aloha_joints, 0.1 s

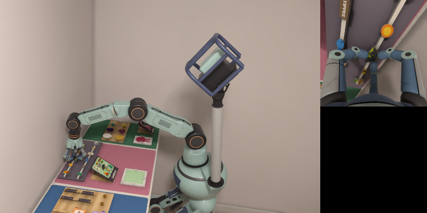R joints 6 49 52 0 66 15, 642 -70 21, 3 -2 -100, 93 -36 3, 24, tips 0 -22 132, 16 10 132, -17 10 132. Torso joints 164. Base. Camera 495 1226 1004, -22 -88 -43, -98 19 11
[0.101, 0.848, 0.914, 0.005, 1.160, 0.264, 0.17, 0.000, -0.022, 0.132, 0.016, 0.010, 0.132, -0.017, 0.010, 0.132, 0.164, 0.000, 0.000, 0.000]

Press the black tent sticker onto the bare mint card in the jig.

[0.101, 0.844, 0.912, 0.005, 1.165, 0.264, 0.14, 0.000, -0.020, 0.131, 0.015, 0.009, 0.131, -0.015, 0.009, 0.131, 0.165, 0.000, 0.000, 0.000]
